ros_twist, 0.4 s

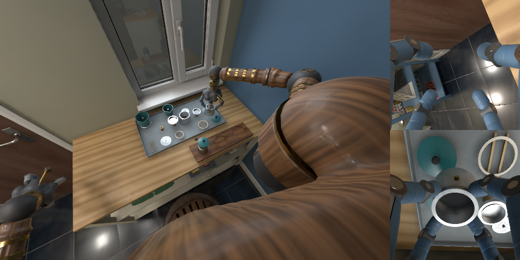R 646 -469 129, 1 -1 -100, 70 72 0, 60, tips 0 -39 179, 39 0 178, 0 41 179, -41 0 178. L 560 577 155, 59 40 -70, 28 -92 -29, 90, tips 0 55 179, 54 0 179, 0 -55 179, -54 0 179. Base. Head -29 57. Camera 97 -34 858, 48 -26 -84, -48 -88 0

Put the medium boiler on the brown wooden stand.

right_twist: {linear: {x: -0.224, y: 0.047, z: 0.013}, angular: {x: 0.00, y: 0.00, z: 0.00}}
right_gripper: {position: 0.045}
right_thumb: {thumb_x: 0.000, thumb_y: 0.000, thumb_z: 0.000}
right_index: {index_x: 0.000, index_y: 0.000, index_z: 0.000}
right_middle: {middle_x: 0.000, middle_y: 0.000, middle_z: 0.000}
right_ring: {ring_x: 0.000, ring_y: 0.000, ring_z: 0.000}
left_twist: {linear: {x: 0.000, y: 0.000, z: 0.000}, angular: {x: 0.00, y: 0.00, z: 0.00}}
left_gripper: {position: 0.090}
left_thumb: {thumb_x: 0.000, thumb_y: 0.000, thumb_z: 0.000}
left_index: {index_x: 0.000, index_y: 0.000, index_z: 0.000}
left_middle: {middle_x: 0.000, middle_y: 0.000, middle_z: 0.000}
left_ring: {ring_x: 0.000, ring_y: 0.000, ring_z: 0.000}
cmd_vel: {linear: {x: 0.000, y: 0.000}, angular: {z: 0.000}}
head: {pan: 0.00, tilt: 0.00}
